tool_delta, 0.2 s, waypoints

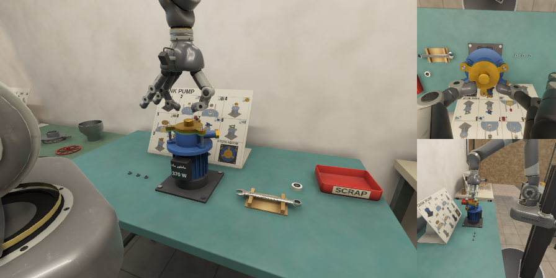R -68 128 570, 0 100 0, -92 -1 40, 36, tips 0 -31 158, 30 125 157, 0 29 160, -30 125 157. Camera 371, -1 36 93, 100 2 0

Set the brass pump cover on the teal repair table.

R499494509501500497499t500500501i500500500m500500500r500501500
